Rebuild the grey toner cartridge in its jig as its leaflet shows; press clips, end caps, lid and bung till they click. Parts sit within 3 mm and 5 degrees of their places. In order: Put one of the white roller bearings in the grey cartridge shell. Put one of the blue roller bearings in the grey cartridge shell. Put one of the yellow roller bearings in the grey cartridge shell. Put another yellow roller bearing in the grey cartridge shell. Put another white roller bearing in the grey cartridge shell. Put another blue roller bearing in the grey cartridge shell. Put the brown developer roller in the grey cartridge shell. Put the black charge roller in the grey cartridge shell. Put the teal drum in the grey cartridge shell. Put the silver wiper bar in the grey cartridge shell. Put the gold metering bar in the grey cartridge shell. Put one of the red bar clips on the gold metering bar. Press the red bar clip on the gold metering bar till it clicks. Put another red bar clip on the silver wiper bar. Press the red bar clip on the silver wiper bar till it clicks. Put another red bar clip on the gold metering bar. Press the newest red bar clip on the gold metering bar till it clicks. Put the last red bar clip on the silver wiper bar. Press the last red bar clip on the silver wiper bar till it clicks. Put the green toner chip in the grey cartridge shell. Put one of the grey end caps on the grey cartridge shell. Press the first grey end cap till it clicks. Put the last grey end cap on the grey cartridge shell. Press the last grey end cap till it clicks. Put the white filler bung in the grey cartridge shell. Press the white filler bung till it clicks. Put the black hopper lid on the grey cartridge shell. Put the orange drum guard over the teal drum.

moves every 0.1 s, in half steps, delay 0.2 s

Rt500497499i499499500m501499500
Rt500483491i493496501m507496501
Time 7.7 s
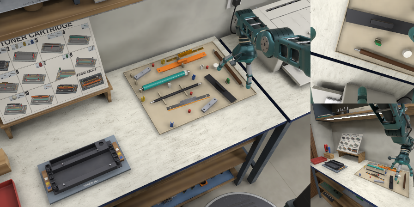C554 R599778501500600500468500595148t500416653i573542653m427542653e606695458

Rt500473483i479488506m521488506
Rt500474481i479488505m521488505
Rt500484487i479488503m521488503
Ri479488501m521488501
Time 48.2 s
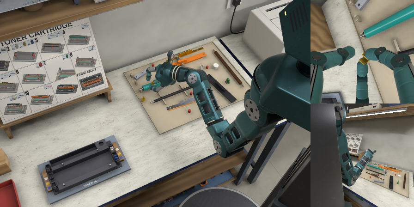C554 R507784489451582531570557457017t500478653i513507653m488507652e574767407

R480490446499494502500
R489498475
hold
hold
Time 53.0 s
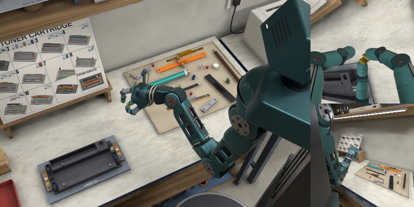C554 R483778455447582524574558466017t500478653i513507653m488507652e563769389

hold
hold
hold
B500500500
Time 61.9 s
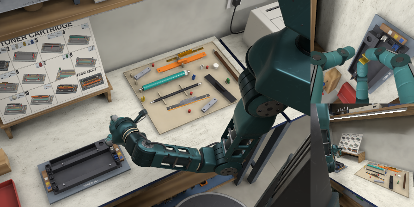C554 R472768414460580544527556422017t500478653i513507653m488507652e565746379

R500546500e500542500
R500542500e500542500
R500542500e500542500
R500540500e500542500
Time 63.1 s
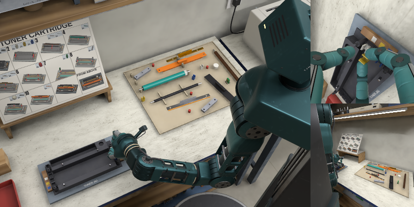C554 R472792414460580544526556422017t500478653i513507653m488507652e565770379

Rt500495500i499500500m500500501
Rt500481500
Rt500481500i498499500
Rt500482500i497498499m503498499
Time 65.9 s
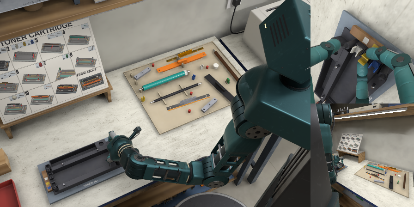C554 R471799414472587540536548420035t500453653i514508654m487507653e559769379

Ri491495495
Ri492495494
Ri494496495
R498496499i494497495
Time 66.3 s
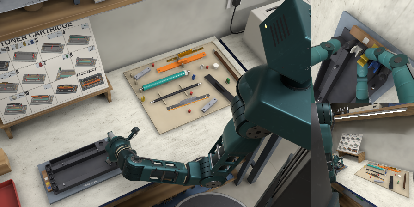C554 R471799414475588541537548421034t500453653i513507654m487507652e557769379

R500486500i493496494m502499501
R505466506500500500500
R519454519501502498500i494496496m506496499
R550466544i496498500m509495497
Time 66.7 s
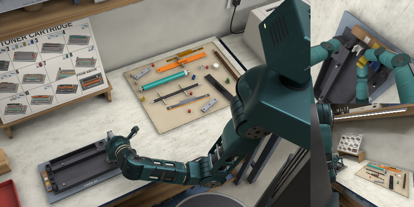C554 R470797414475588541537548421034t500453653i511506650m485509654e556769379

R577488568501500496500
R591500583501502496500
R591502586502502494500
R588502586502502494500
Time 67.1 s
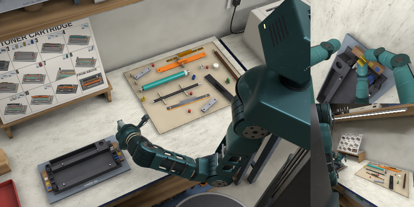C554 R483792424477588541538547420033t500453653i511507652m487508655e563770380

R587502588502502494500
R587506588
R589512585
R585528577504502498500
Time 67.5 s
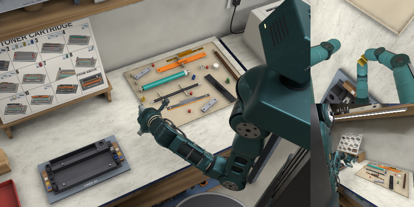C554 R502793442481589542539546420034t500453653i512507652m486508655e576770378

R572542564
R542550538
R515546513
R502530501
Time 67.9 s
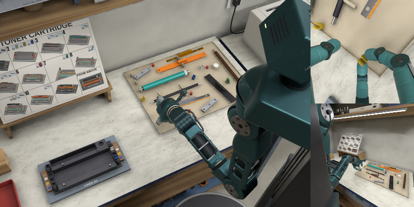C554 R519799457482589543539546420034t500453653i512507652m487508655e579769371

R500510500500500500500
hold
hold
R502504501501500506500
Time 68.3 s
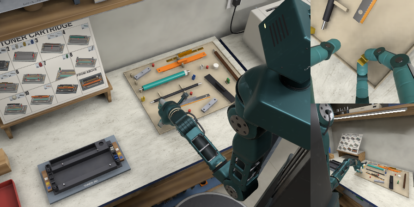C554 R520804458482589543539546420033t500453653i512507652m487507654e580769369

R504506501501500513500
R506508499501500516500
R503506500502500511500
R500508500503500507500
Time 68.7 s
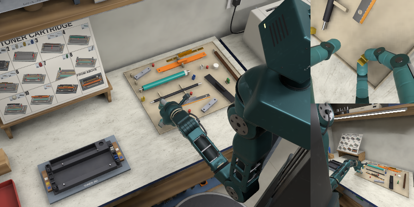C554 R520805458478588543537548420033t500453653i512507652m487507654e580769368

R500508500500500503500
hold
hold
R500502500
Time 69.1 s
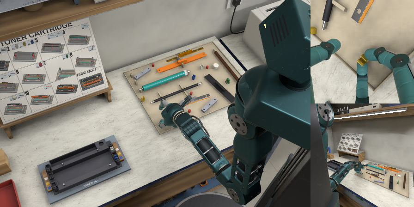C554 R520806458473586544534551421033t500453653i512507652m488507654e581768365

hold
Rt500487500i508504500m494504500
Rt500484501i509505499m490506500
Rt500478498m491505499
Rt500472494i506503500m493504500
Rt500471491i501501501m495503501
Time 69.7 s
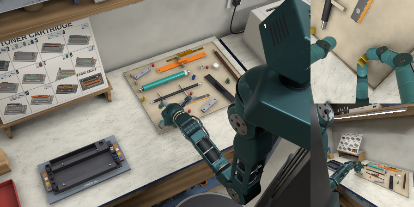C554 R521807458473586544534551421046t500443653i516509652m484509654e581768365

Rt500477492i499500502m499501502
Rt500485495i497499503m504498503
Rt500490496i496498502m509495501
Rt500491497m509495501
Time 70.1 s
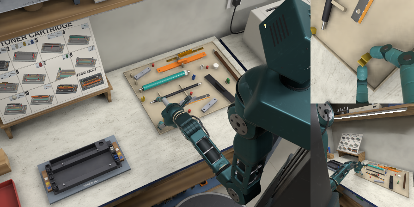C554 R521806458473586544534551421075t500410645i520511652m479512654e581768366

Rt500492496m509495498
Rt500492496i501501499m502499498
Rt500492496i504503498m494504499
Rt500493496i509505498m491505499
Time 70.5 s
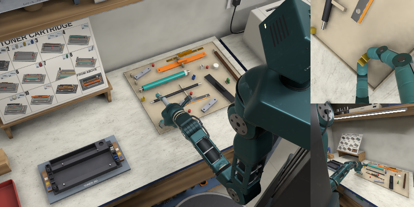C554 R521806458473586544534551421073t500397641i515509653m487507655e581768365

Rt500493495i508505498m491505499
Rt500492494i508505500m495503500
R500498500t500493495i504503502m499501501
R500496500t500494494i499499503m502499501
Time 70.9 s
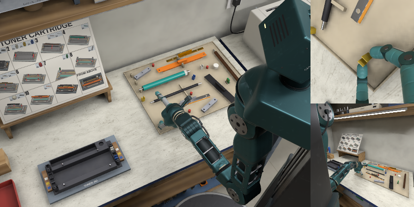C554 R520807458473586544534551421088t500388636i521512651m481511653e581768366

R498494499i491495502m503498501
Ri491495502
Rt500497497i493496500m501499499
R500498500i499500500
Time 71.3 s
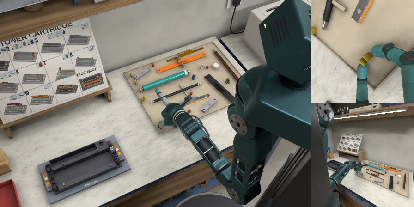C554 R520806458473586544534551421094t500381630i521512653m481511654e581768366

Ri502501499
Ri503502499
Rt500503503m499501499
Rt500500501
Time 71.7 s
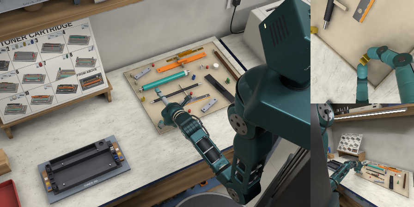C554 R520805458473586544534551421091t500378627i516509653m482510653e581768366

hold
hold
Rt500501500
Rt500501500
Rt500498498
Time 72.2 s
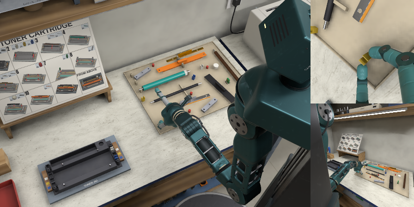C554 R520805458473586544534551421093t500378628i518511652m481511652e581768366

hold
hold
Rt500500499
Rt500501501
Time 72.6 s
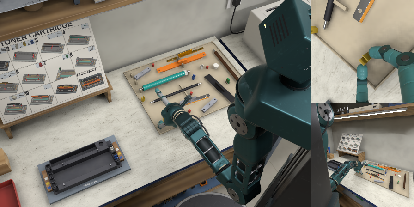C554 R520805458473586544534551421093t500378627i518511652m481511652e581768366

Rt500499499
hold
Rt500499499
R500492500e500492500
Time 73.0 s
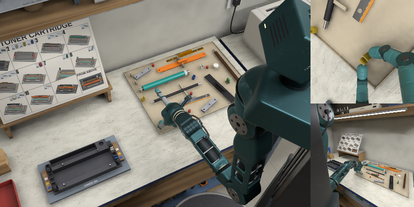C554 R520805458473586544534551421093t500379628i518511652m481511652e581768366

R500478500e500478500
R500464500e500464500
R500452500e499458502
R500448500e499458502
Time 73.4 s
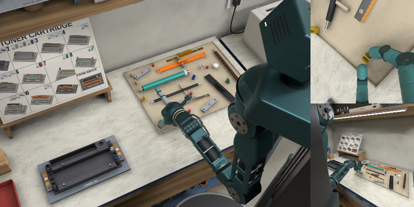C554 R520804458473586544534551421093t500378627i518511652m481511652e581766366

R500454500e499460502
R499460502e500460500
R499458502e500458500
R500458500e500458500
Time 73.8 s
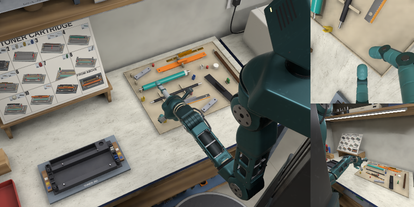C554 R520793458473586544534551421093t500378627i518511652m481511652e581757366

R500460500e500458500
R500460500e500458500
R500462500e500458500
R500472500e501458498
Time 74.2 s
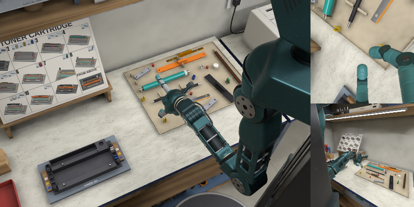C554 R520784458473586544534551421093t500378627i518511652m481511652e581748366

R500486500
hold
hold
hold
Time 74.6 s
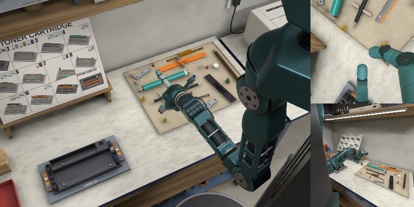C554 R520778458473586544534551421093t500378627i518511652m481511652e581740366

hold
R488502506497510498500
R476504512494522495500
R463512513489536495500
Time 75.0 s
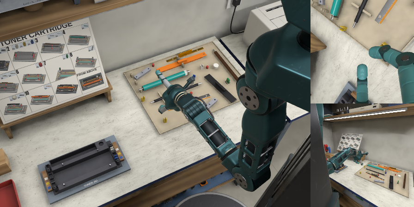C554 R520778458474586544533551421093t500378627i518511652m481511652e581741366

R460522508485550494500
R472526502484556495500
R490524500482558497500
R508524499481558499500
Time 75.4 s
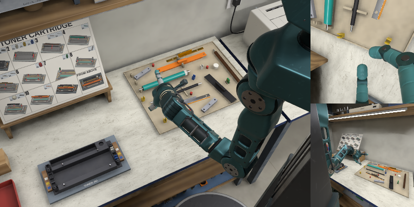C554 R513782460490591541510542410093t500378627i518511652m481511652e574743377

R517524500481556499500
R524524500480556500500
R528520503480556503500
R529518501481556506500
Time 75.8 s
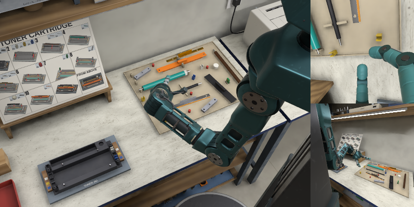C554 R516787460505595530471530409093t500378627i518511652m481511652e562742386

R526516502483556507500
R523516502484556508500
R517516500483556510500
R507518500485554511500
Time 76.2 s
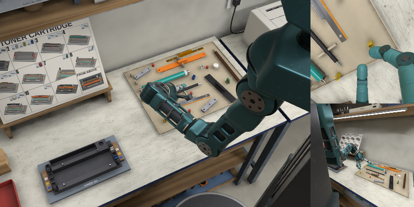C554 R522791459509599514434516426093t500378627i518511652m481511652e555740393

R500520500489552512500
R498520496492540511500
R495518494494526508500
R496512495498512503500
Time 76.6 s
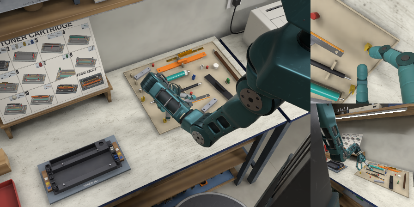C554 R523795459504600503412505453093t500378627i518511652m481511652e551737401

hold
R500500500500500500500
hold
R500500500
R498510499
R497520500498500499500
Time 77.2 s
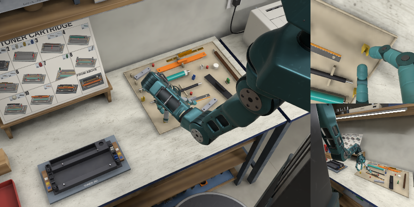C554 R522798458500600500407500464093t500378627i518511652m481511652e550737403

R497526500
R499528502
R500524500
R501514498
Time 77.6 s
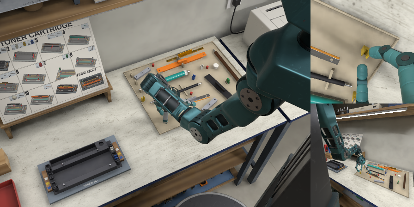C554 R522801458501600499407500464093t500378627i518511652m481511652e549736404

R500506500
hold
R500500500
hold
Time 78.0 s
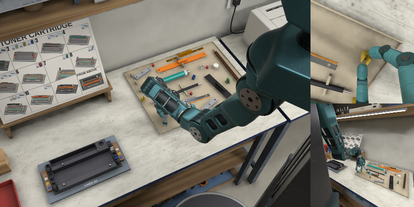C554 R522805458501600499407500464093t500378627i518511652m481511652e549736404

Rt500502502i494496500m507496500
Rt500499500
hold
Rt500499499
hold
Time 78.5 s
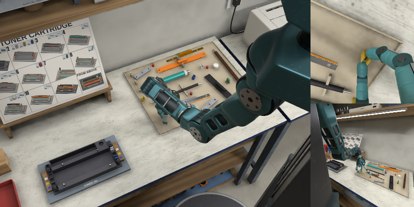C554 R522805458501600500407500464086t500378627i514508653m486508653e549736404

Ri498499500m502499500
Rt500501500i497498499m503498499
Rt500501501i496498499
Ri496498499m504498498
Rt500496497
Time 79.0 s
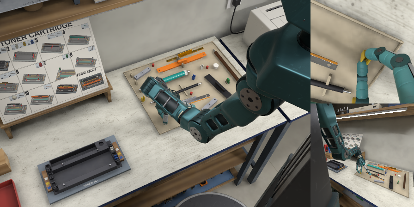C554 R522805458501600500407500464082t500380629i513507653m488507653e549736404

Ri496498498m504498497
hold
hold
R500486500
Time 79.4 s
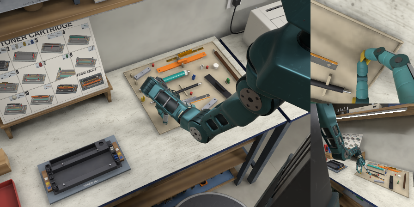C554 R522805458501600500407500464083t500378627i512507653m488507652e549736404

R497468500500498500500
R487446501502488501500
R472434497502476501500
R449446492503460502500
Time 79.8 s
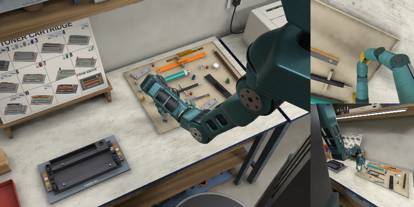C554 R521800458500600500407500463083t500377626i512507653m488507652e549736403

R428468487503446502500
R419484483502440504500
R416492479504440505500
R418496473504440505500
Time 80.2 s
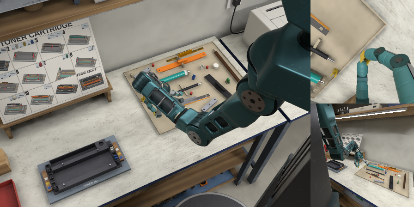C554 R509791457499600502424500435083t500377626i512507653m488507652e547736401

R423498466503442507500
R429500458501442508500
R436500449501440508500
R443498439503440507500
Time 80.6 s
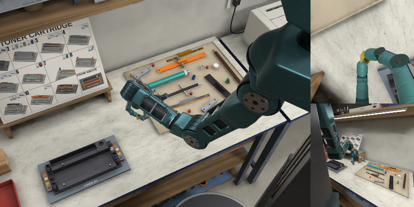C554 R492790451494600502459500409083t500378627i512507653m488507652e543736398

R450498429500442507500
R455498418498442506500
R461500410498442506500
R463504404497442508500
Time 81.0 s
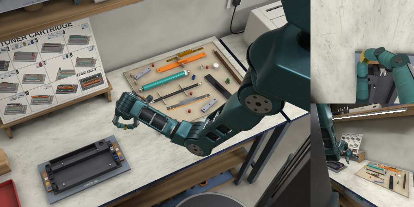C554 R479789437489599499502499400083t500378627i512507653m488507652e545738393

R466512407497448508500
R478524435498466503500
R491532469499486502500
R497524490
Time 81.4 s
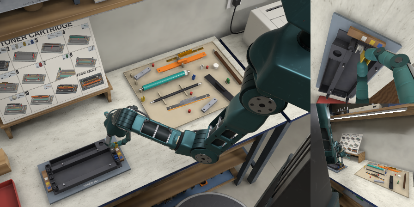C554 R471791418487599494541500409083t500378627i512507653m488507652e549739387

R498510499
hold
hold
R500506500
